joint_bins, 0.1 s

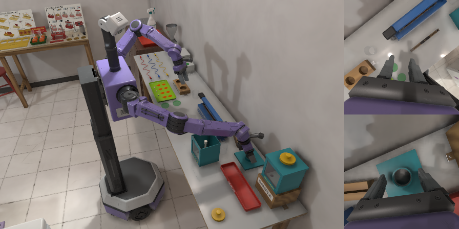R joints 91 62 66 55 -65 -56 -155, 624 -593 42, 39 -12 -91, -29 -96 0, 86. L joints 130 24 62 105 101 64 0, 484 -6 232, 21 -27 -94, -79 -61 1, 40. Torso joints 723. Base. Camera -101 -1341 1113, 27 73 -62, 93 -37 -4

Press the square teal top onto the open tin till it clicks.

127 127 128 126 129 129 127 233 128 128 128 128 128 128 128 109 128 128 128 128
